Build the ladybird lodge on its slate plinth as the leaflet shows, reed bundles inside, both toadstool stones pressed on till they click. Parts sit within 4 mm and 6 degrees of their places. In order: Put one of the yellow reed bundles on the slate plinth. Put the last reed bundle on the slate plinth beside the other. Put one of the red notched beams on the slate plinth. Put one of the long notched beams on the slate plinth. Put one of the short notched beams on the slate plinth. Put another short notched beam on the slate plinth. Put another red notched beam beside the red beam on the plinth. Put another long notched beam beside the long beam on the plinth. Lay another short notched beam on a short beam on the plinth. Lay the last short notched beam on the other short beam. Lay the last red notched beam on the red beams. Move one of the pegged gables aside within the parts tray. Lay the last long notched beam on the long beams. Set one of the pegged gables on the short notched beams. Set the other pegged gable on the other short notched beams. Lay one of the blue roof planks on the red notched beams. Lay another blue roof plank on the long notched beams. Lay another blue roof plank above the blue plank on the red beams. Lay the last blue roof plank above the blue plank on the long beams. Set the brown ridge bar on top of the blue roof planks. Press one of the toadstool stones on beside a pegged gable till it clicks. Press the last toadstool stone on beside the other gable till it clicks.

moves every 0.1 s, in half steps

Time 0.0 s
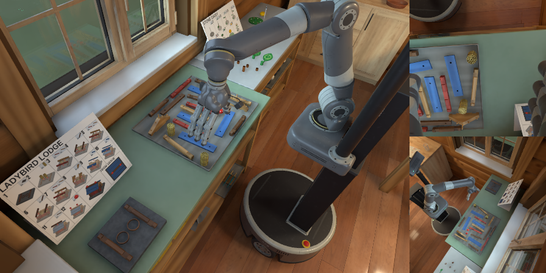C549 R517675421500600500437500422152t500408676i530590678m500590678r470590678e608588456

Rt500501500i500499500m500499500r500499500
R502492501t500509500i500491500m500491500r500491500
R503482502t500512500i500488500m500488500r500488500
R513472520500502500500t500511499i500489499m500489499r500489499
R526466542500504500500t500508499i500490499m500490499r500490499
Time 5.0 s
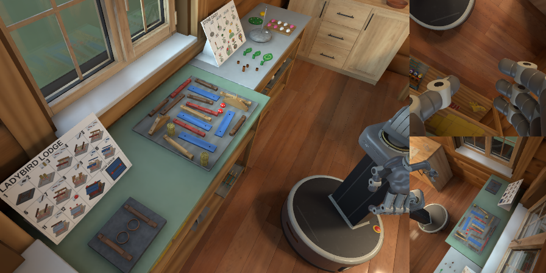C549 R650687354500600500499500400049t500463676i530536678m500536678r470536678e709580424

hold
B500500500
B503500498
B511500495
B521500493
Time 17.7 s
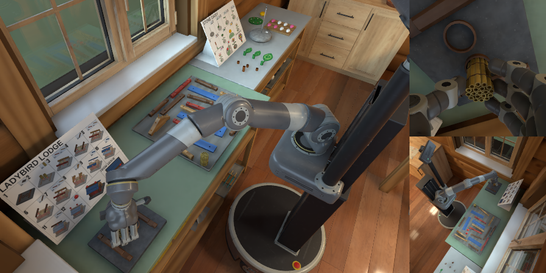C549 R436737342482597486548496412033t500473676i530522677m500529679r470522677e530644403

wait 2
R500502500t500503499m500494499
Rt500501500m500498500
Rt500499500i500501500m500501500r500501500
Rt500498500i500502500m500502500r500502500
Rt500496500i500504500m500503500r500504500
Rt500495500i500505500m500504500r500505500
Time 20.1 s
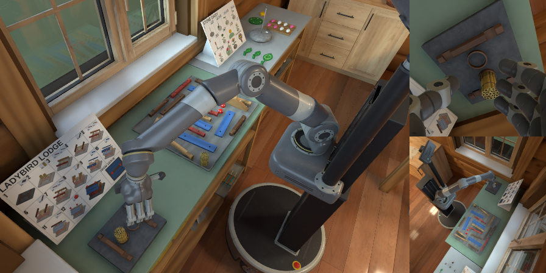C549 R451720360484598488546497411050t500462676i530536678m500536678r470536678e540621416

R587484598504504491500
R587490601504504491500
R587496601504504491500
R588500599506504489500
R587502601506506489500
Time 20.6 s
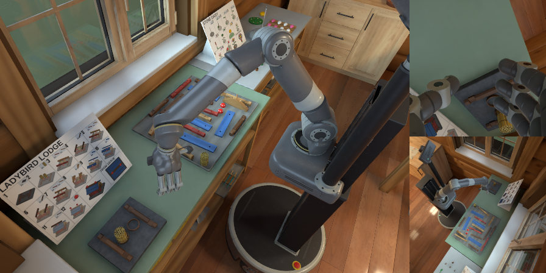C549 R473718384489599492543497410050t500462676i530536678m500536678r470536678e557603432

R585504599506506489500
R585506599506504489500
R585510599506504489500
R585514599507504490500
R582518597506504492500
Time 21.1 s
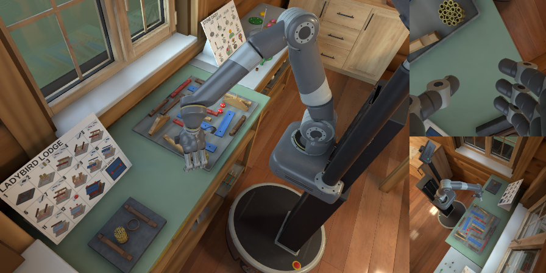C549 R499721415496600498538499407050t500462676i530536678m500536678r470536678e574592440

R577522591505504494500
R565528577503504492500
R551528559
R531526536
R517520518
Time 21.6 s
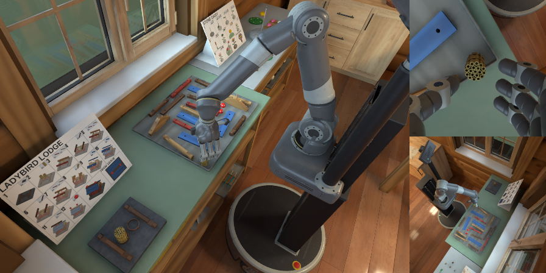C549 R512728431500600499536499407050t500462676i530536678m500536678r470536678e582589443

R506512505
hold
R500500500
hold
R499502502
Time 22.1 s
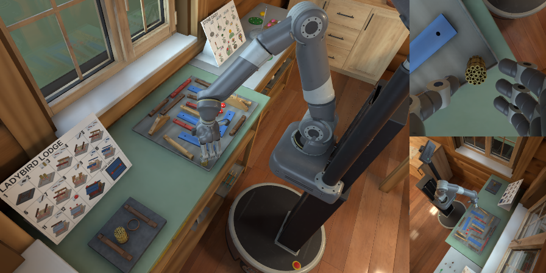C549 R513729431500600499536499407050t500462676i530536678m500536678r470536678e581589444

R497510500
R497522500503500500500
R499540502
R499548502
R499542502
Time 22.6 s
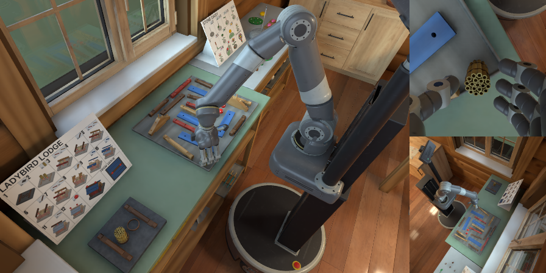C549 R512738432501600501536500407050t500462676i530536678m500536678r470536678e575593445

R500526500
R501512498
R500504500
hold
Rt500505500i500496500m500496500r500496500
Rt500511500i500489500m500489500r500489500
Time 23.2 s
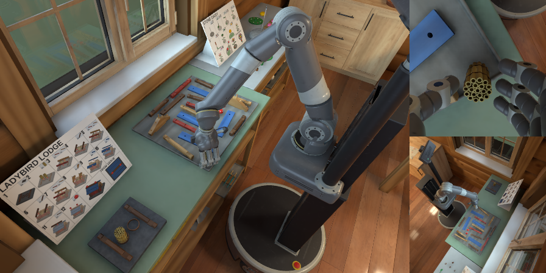C549 R512740432500600501536501407049t500463676i530535678m500535678r470535678e572594446

Rt500503499i500499500m500499500r500499500
Rt500503500i500498500m500498500r500498500
Rt500505500i500496500m500495500r500496500
Rt500505500i500495500m500495500r500495500
Ri500495500m500495500r500495500
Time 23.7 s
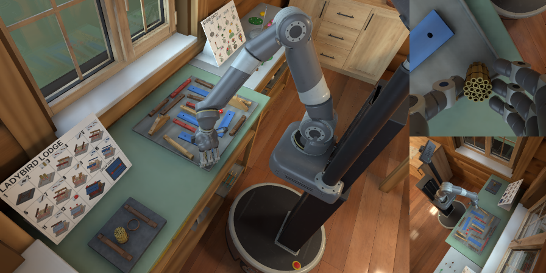C549 R512740431500600501536501407035t500470676i530528678m500528678r470528678e572594446

Rt500502499i500501500m500499499r500501500
Rt500505499i500500499m500496499r500500499
Rt500509497i500498499m500494498r500498499
Rt500509497
Rt500509497i500497499m500492498r500497499
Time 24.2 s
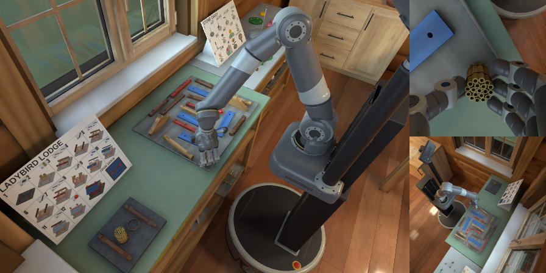C549 R512740431500600501536501407033t500473675i530525677m500529678r470525677e572594446

hold
Rt500507498i500498500m500490498r500498500
hold
R500498500
R500486500
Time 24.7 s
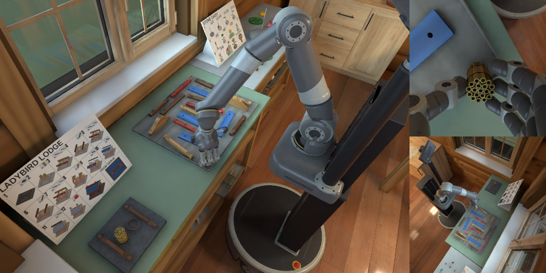C549 R512740431500600501536500407033t500474675i530523677m500530679r470523677e572594446

R500474497
R491458488499498502500
R476448472
R451450445500492500500
R431458423501484498500
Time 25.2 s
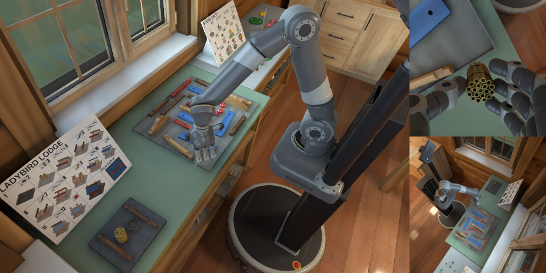C549 R505728423499600500540501408033t500474675i530523677m500530679r470523677e576592443

R417468407500478497500
R410476400498476499500
R410484397499472502500
R408490396500470503500
R407494397499470502500
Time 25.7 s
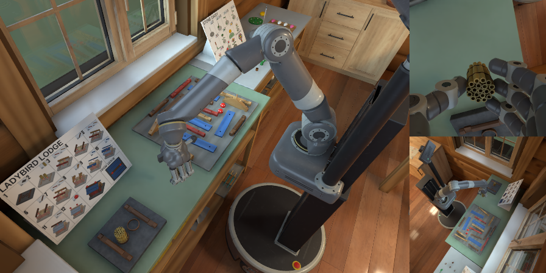C549 R480722395501600500562500422033t500474675i530523677m500530679r470523677e558602436

R409498399499472502500
R409502399499472502500i500499500m500489497r500499500
R410504397500472503500
R417510407500476503500
R425514416499480502500
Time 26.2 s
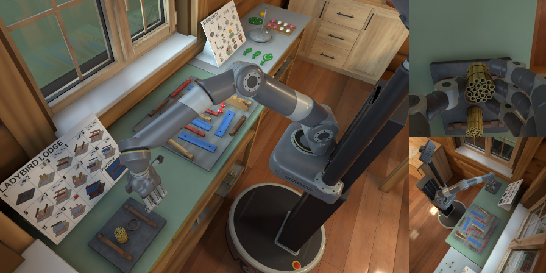C549 R456724368501600500580499439033t500474675i530522677m500530679r470522677e538624419

R434518428499482502500
R441524435499486504500
R453526452499492504500
R472526474500496503500
R487518490
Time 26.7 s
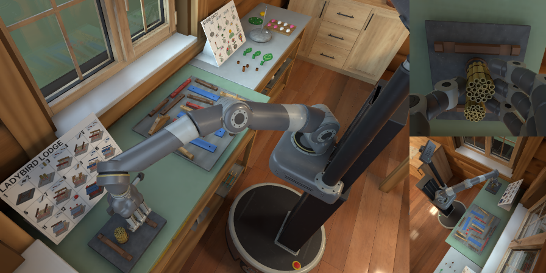C549 R445731354501600501585499447033t500474675i530522677m500530679r470522677e530646402

hold
hold
R499498502499500502500
hold
hold
hold
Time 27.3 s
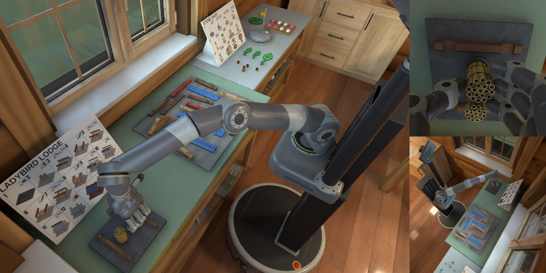C549 R444731354500600500585500447033t500474675i530522677m500530679r470522677e529647402

R496508502498500496500
R493516502494500491500
R494522501496500492500
R496522502498500496500
R502516501t500506499m500488497
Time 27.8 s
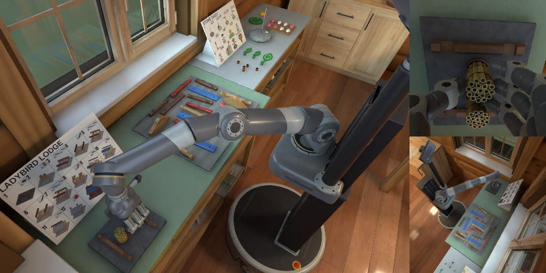C549 R443735354505600497585494447033t500474675i530522677m500530679r470522677e528655400

R502514501
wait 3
Rt500505499m500491498
Rt500502500m500497499
Rt500499500i500501500m500501500r500501500
Rt500498500i500502500m500502500r500502500
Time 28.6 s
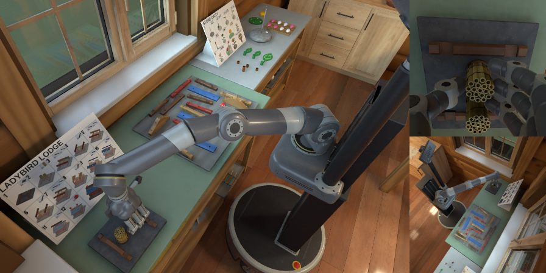C549 R443736355505600497585494447034t500473676i530522677m500530679r470522677e527655400

Rt500496500i500504500m500503500r500504500
Rt500495500i500505500m500504500r500505500
R500500500t500491500i500511501m500507500r500511501
Ri500510501m500504499r500510501
Ri500508501r500508501
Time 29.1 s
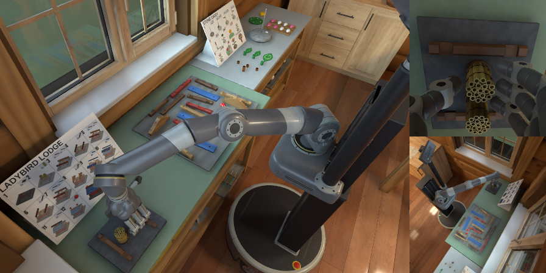C549 R443737355505600497585494447049t500465676i530532677m500537679r470532677e527655400

Rt500497500m500499500
hold
hold
R500488500
R500474500
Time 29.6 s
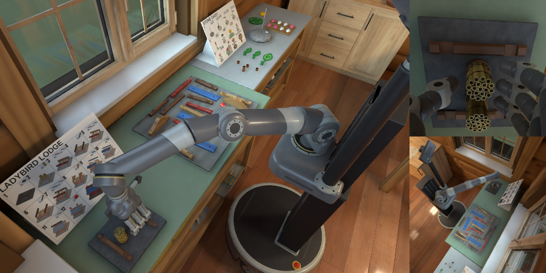C549 R443736354505600497585494447050t500462676i530535678m500536679r470535678e527655400

R500458503
R503452510t500504500i500496500m500495499r500496500
R506456535501506498500t500512500i500488500m500487499r500488500
R513464565501514498500t500512500
R518472599502524501500t500502500i500499500m500499500r500499500
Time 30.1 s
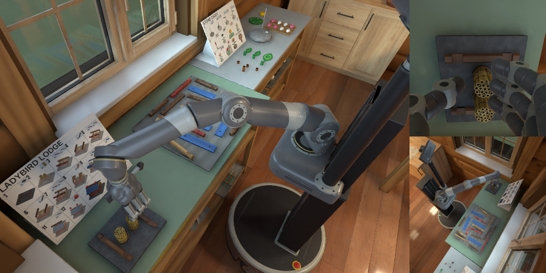C549 R445724365505600498581495441030t500471676i530526678m500525678r470526678e529644407

R522476620502536501500t500505499i500498500m500498500r500498500
R524482631503546500500t500501500m500500501
R526488635503550500500t500506499i500496500m500497500r500496500
R525494636503554500500t500508498i500495499m500496499r500495499
R526496638504558501500t500501500i500499500m500499500r500499500
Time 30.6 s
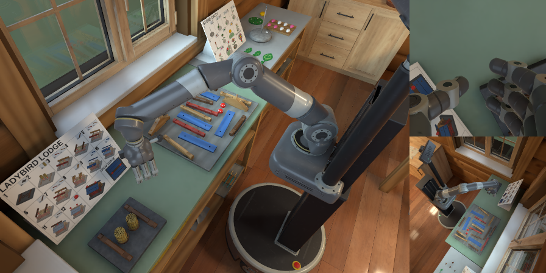C549 R451721397503600498550497414026t500475675i530524678m500524678r470524678e538623430

R525498636504560501500t500503499i500498499m500497499r500498499e536460565
R525498636503564502500t500499500i500500501m500500501r500500501e535466559
R525500636502566501500t500503500i500498500m500498500r500498500
R526502632502566501500t500506498i500497499m500497499r500497499
R524502631503566502500t500498501i500500501m500499500r500500501
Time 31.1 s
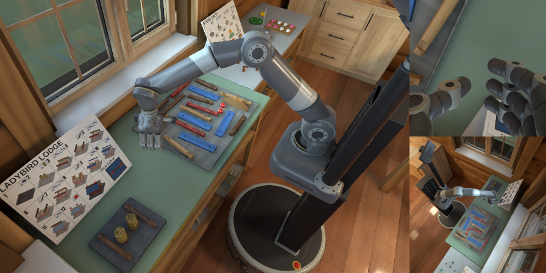C549 R458721438500600500485500401018t500480674i530521677m500521677r470521677e548614445

R525504629503566502500i500501500m500501500r500501500
R524504628500566503500
R524506628500566503500
R524508628502566504500
R523508625501564506500
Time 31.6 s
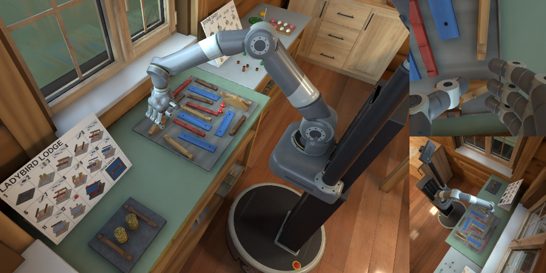C549 R464723474497600502429499430024t500475675i530522678m500523678r470522678e554611455

R524508628499566504500
R526508632499566504500
R524510634501564506500
R524512634501564506500
R524514634498562506500
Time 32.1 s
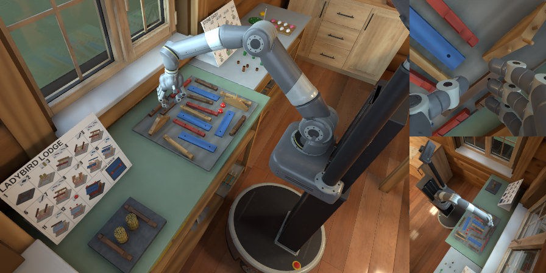C549 R471726510494600504401495485024t500475676i530522678m500523678r470522678e555616466

R526516635498560506500
R525516636498558506500
R524518634498554506500
R526522632499550504500
R524524628499544504500
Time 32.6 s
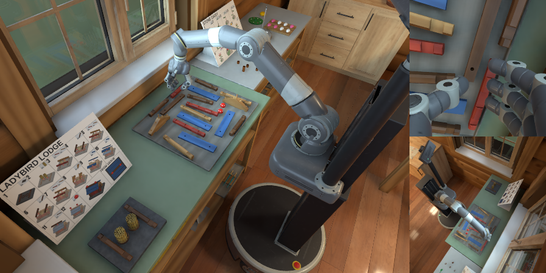C549 R477731547492600505407491536024t500475676i530522678m500523678r470522678e554630481

R518524609499536504500
R516526585499526504500
R510524553502514504500
R506518529
R500508510
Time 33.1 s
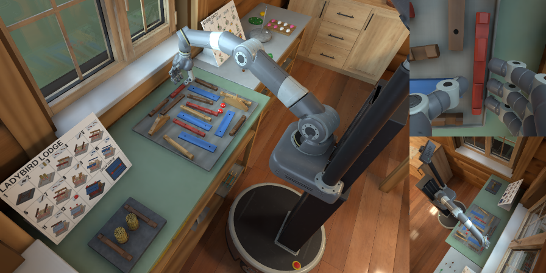C549 R480737564491599505415489552024t500475676i530522678m500523678r470522678e554646491

hold
R500500500
hold
R500502500
R498508499
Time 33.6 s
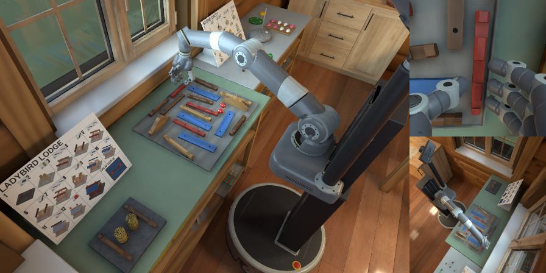C549 R480737564490599506415489551024t500475676i530522678m500523678r470522678e554646491

R497518500500502500500
R494532501
R496542502
R497540500
R502532497
